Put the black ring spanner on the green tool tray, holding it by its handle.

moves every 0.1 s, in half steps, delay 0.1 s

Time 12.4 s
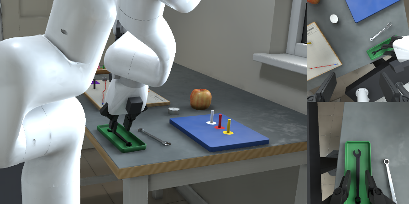C516 R477586509480590539589500545032e486483397 L476545548505600495495495400089e367476539

R512426475
R517432466
R519440464
R517454468
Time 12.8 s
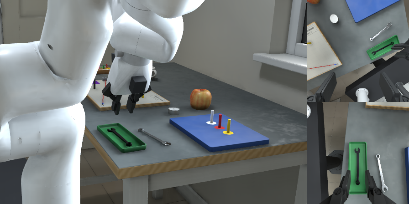C516 R480572504481590539589499545032e487486382 L476545548505600495495495400089e367476539

R512464473
R509476483
R503488492
hold
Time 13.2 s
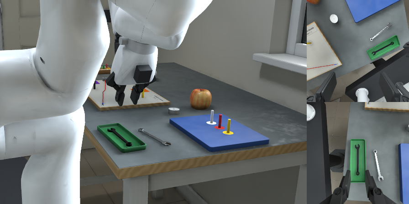C516 R483565499481590539589500545032e486490372 L476545548505600495495495400089e367476539

hold
hold
hold
hold
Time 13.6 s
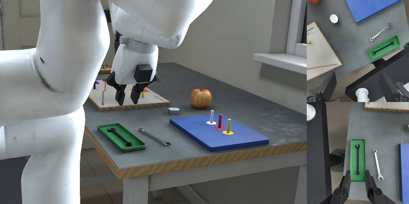C516 R483565499480590539589500546032e486490372 L476545548505600495495495400089e367476539

hold
hold
hold
hold
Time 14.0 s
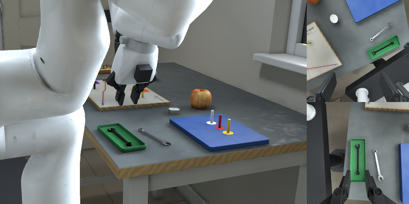C516 R483565499480590539589500546032e486490372 L476545548505600495495495400089e367476539

done
